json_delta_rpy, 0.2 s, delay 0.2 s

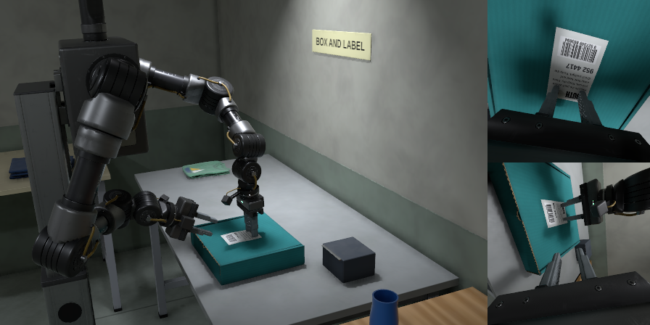R 296 -89 165, 87 12 -48, 47 7 88, 30. L 460 11 77, 4 0 -100, -5 100 0, 36. Base. Camera -38 -1381 781, 31 90 -30, 94 -34 -4

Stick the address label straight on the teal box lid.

{"right": {"position": {"x": -0.1, "y": -1.7, "z": 0.7}}}
